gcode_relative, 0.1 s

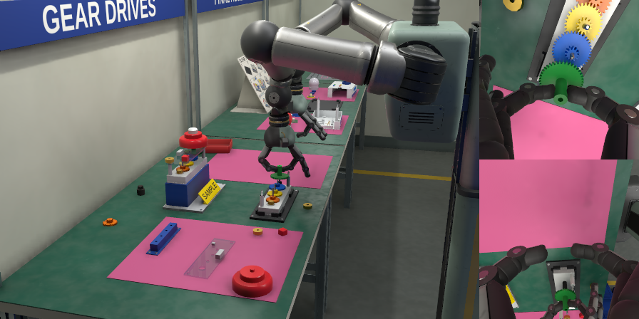R 426 -251 135, 0 0 -100, -100 0 0, 24, tips 0 -22 129, 23 102 129, 0 20 130, -23 103 129. L 425 -52 83, -3 -1 -100, 95 31 -3, 8, tips 0 16 129, 23 -78 145, 0 -10 131, -23 -78 145. Base. Camera 115 1469 642, 26 -91 -32, -96 -27 -1

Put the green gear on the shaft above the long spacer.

T2 G91 G1 X0.0 Y0.0 Z0.0 A0.0 B0.0 C0.0 S0.0
